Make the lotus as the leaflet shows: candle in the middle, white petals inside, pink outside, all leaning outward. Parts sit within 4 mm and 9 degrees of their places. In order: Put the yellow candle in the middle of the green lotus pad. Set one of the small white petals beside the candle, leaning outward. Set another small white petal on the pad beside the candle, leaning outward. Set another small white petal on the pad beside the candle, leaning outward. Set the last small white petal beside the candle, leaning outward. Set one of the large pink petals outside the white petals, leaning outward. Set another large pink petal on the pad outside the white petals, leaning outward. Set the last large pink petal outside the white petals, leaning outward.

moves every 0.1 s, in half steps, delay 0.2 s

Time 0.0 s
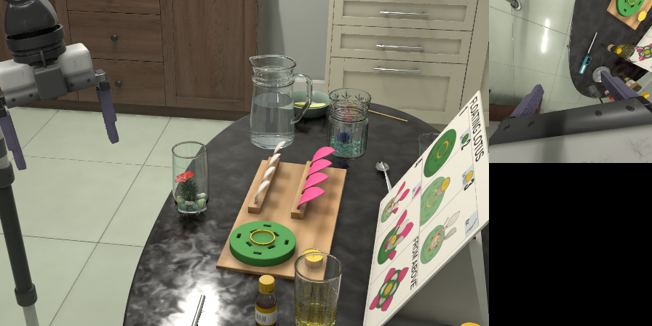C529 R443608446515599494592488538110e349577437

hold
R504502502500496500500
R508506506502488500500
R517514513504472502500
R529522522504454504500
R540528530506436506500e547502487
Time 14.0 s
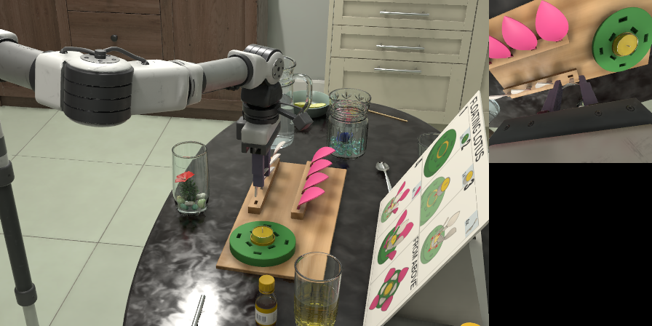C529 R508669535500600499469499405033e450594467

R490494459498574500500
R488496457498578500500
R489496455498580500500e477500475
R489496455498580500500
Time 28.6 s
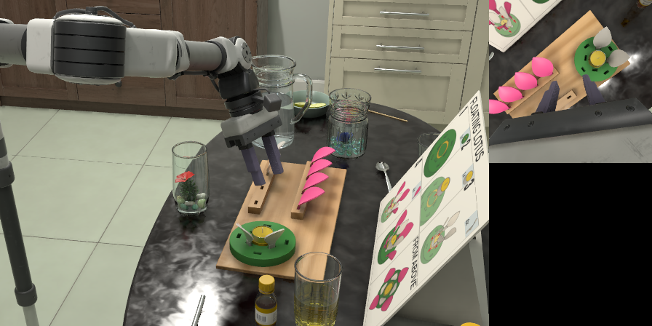C529 R512663528532591475440499420046e449579467

R495500622502460502500
R497508614502464502500
R505520590502470502500
R508526565502478500500
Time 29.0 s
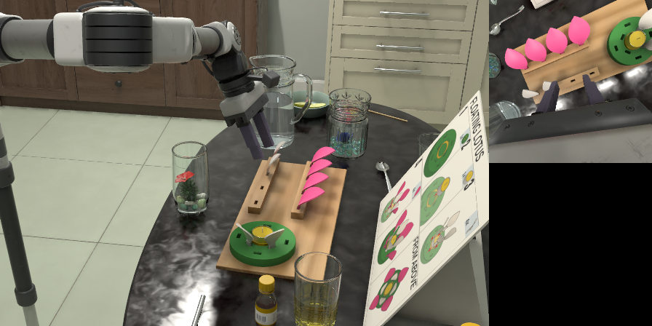C529 R510662553536592485464499407046e457580480

R510524535500488500500
R505516514500494500500
R504508502
hold
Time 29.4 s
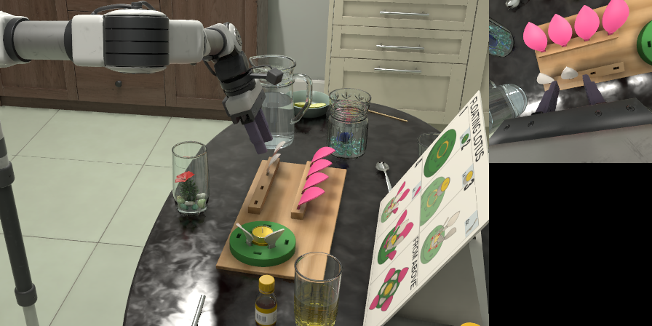C529 R511667565537592490477498403046e461583489

hold
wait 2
R504508498
R510518499502502500500
R514530497
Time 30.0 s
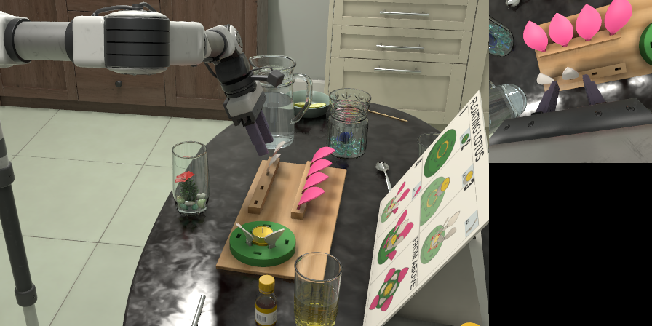C529 R512668565537592490478499403046e462584489

R516536497
R514534497
R510526499
R506516498
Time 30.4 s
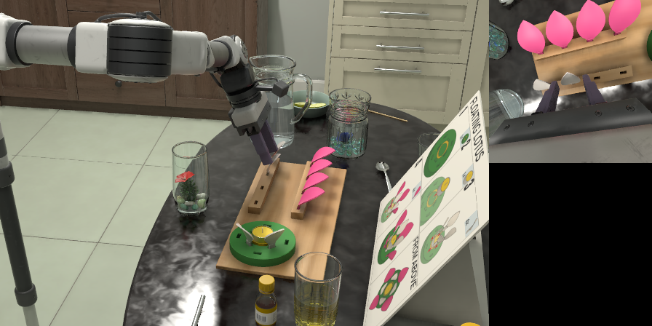C529 R514674564537593491477500403046e462587490

R504510498
hold
hold
hold
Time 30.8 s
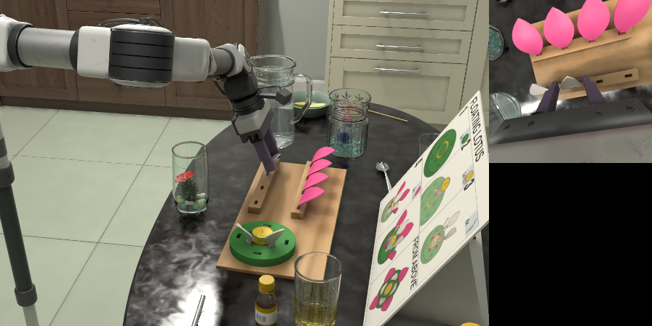C529 R516677564537592491477500403046e462590490

R500500500500500500485
hold
hold
hold
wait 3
